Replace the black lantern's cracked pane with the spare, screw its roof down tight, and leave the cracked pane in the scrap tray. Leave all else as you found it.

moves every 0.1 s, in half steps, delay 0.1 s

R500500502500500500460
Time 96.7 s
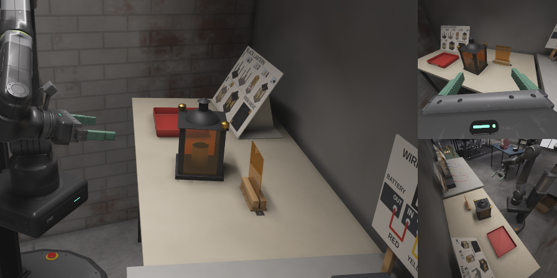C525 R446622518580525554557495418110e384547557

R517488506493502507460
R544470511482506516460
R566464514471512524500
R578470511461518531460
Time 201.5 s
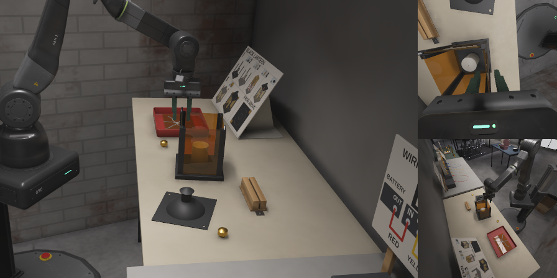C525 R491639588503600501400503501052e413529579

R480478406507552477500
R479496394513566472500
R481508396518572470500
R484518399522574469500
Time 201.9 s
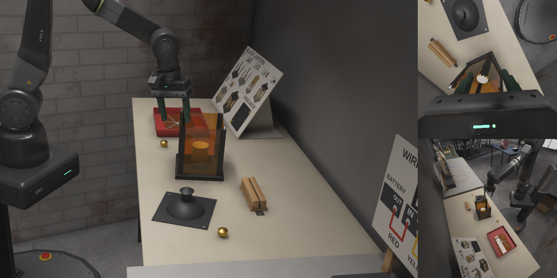C525 R488637566524597504414519548066e400524570

R488524403526574469500
R492530404533572470500
R494536402537568469500
R500544405535560474500
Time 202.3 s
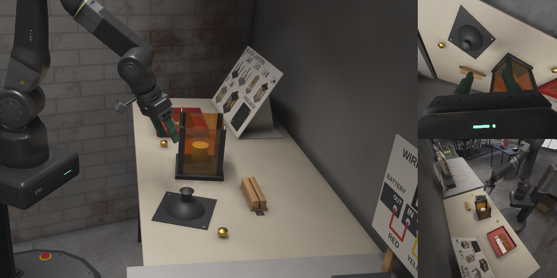C525 R486644545549587508457516589066e399524563

R507550412534550478500
R518558429526536485500
R528562450517522490500
R527550476509510495500
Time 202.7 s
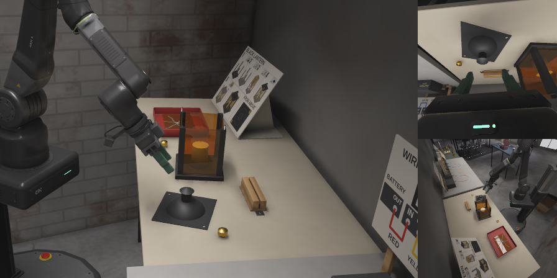C525 R491658528562578508487500599066e413529551

R519530494
R510514503
R504506503
hold
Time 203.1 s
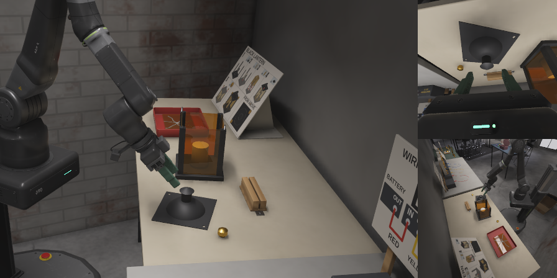C525 R493661528562578508487499599066e419532547

hold
hold
hold
R500500502
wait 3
R510516503
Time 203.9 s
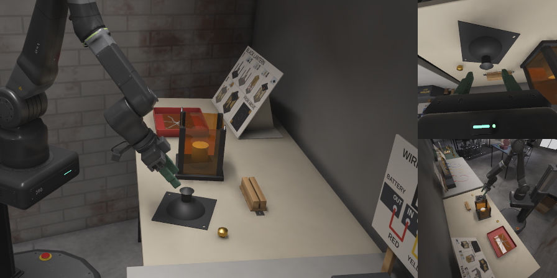C525 R493661528562578509487499599066e419532547

R525532505
R533540506
R533540504
R529536503
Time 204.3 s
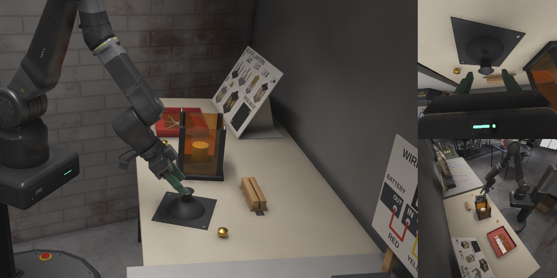C525 R500670529562578508487500599066e429538544

R523530503
R512516503
hold
hold
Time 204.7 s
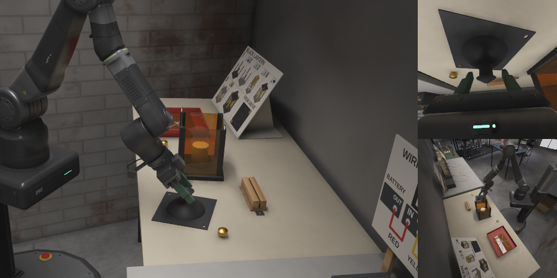C525 R503674530562578509487500599066e434542543

R498498500500502498460
R498498500500502500460
R498498500500500500460
hold
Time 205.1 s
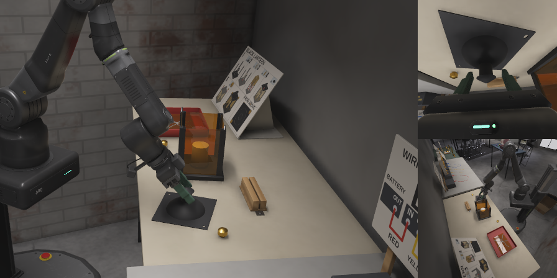C525 R503674529563578508488500599045e433541543

R498500500500500500460
R498500500500500500490
R498500500500500500490
R498500500500500500490
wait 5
R498472502
R498442502500498500500
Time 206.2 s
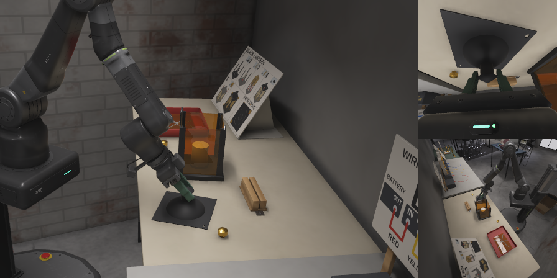C525 R503672529562578508488499599041e432540544

R499410510500496500500
R500390518500496500500
R501382528498494498500
R503386538500492498500
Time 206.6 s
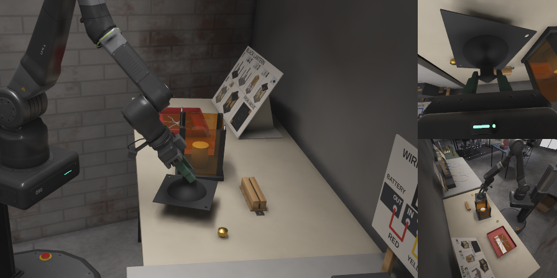C525 R504653532562578510485499599041e416530554

R506392550500492500500
R507398560500492500500
R509404569500490498500
R510410577500490498500
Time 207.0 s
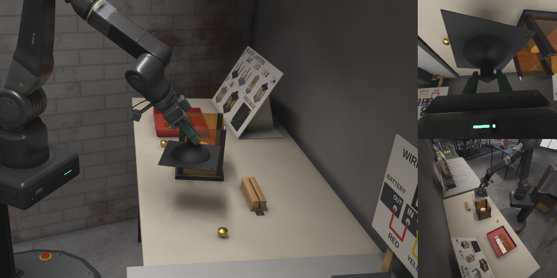C525 R505630544561578514478500598041e400524563

R511420587502490498500
R512430595502490498500
R510444601502492498500
R511458607502492498500
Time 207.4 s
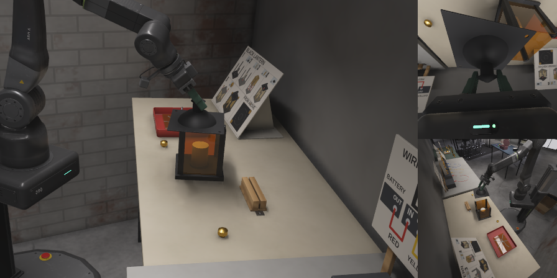C525 R508614564560578518471500596041e392522568

R513480609500492498500
R513508607500492500500
R510540583
R507558554502498498500
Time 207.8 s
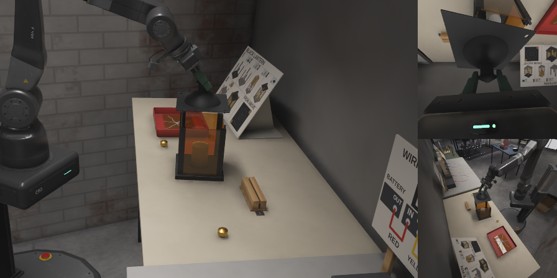C525 R511613587559578521466500594041e395523572

R501552524
R497534504
R496518497
R498508496
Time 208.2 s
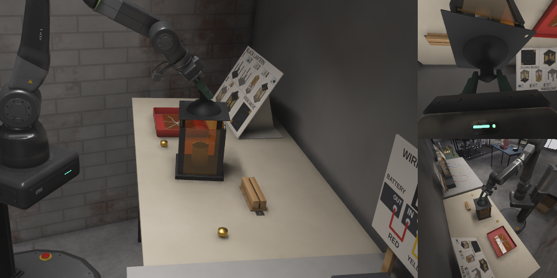C525 R511623593560577522466499594041e401524574

R498502498
hold
hold
hold
